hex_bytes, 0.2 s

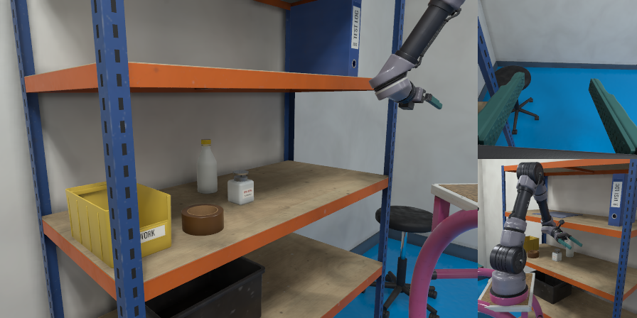R 600 36 1109, 75 28 60, 63 1 -78, 80. Camera 339, 0 18 98, 100 1 0

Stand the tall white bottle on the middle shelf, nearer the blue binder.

7477B97A08D36647DB000
